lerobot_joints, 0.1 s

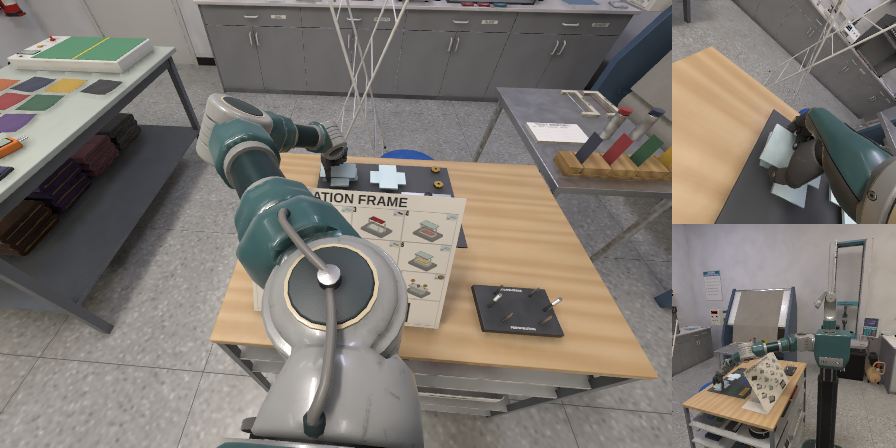R joints 84 55 128 67 117 30 123, 130 -810 31, -1 -1 -100, -2 -100 1, 31, tips 15 14 124, 16 75 125, 6 44 72, -10 41 64, -21 40 58. Torso joints 724. Base. Head -86 50. Camera 57 -84 640, 5 -64 -77, -100 -7 0
{"j1.pos": 84.0, "j2.pos": 54.9, "j3.pos": 127.7, "j4.pos": 67.4, "j5.pos": 116.6, "j6.pos": 29.7, "j7.pos": 122.5, "grip.pos": 32, "thumb_x.pos": 15.3, "thumb_y.pos": 13.8, "thumb_z.pos": 124.4, "index_x.pos": 16.0, "index_y.pos": 75.1, "index_z.pos": 124.8, "middle_x.pos": 6.2, "middle_y.pos": 44.0, "middle_z.pos": 72.0, "ring_x.pos": -9.9, "ring_y.pos": 40.7, "ring_z.pos": 64.1, "little_x.pos": -21.1, "little_y.pos": 39.6, "little_z.pos": 58.2, "t1.pos": 723.6, "forward.pos": 0.0, "left.pos": 0.0, "turn_left.pos": 0.0, "pan.pos": -85.8, "tilt.pos": 50.1}

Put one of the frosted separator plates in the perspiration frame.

{"j1.pos": 84.0, "j2.pos": 54.9, "j3.pos": 127.7, "j4.pos": 67.4, "j5.pos": 116.6, "j6.pos": 29.7, "j7.pos": 122.6, "grip.pos": 12, "thumb_x.pos": 17.3, "thumb_y.pos": 41.8, "thumb_z.pos": 118.4, "index_x.pos": 18.0, "index_y.pos": 51.1, "index_z.pos": 118.8, "middle_x.pos": 6.2, "middle_y.pos": 44.0, "middle_z.pos": 69.0, "ring_x.pos": -9.9, "ring_y.pos": 40.7, "ring_z.pos": 61.1, "little_x.pos": -20.5, "little_y.pos": 40.0, "little_z.pos": 56.4, "t1.pos": 723.5, "forward.pos": -0.1, "left.pos": 0.0, "turn_left.pos": 0.0, "pan.pos": -85.7, "tilt.pos": 50.1}
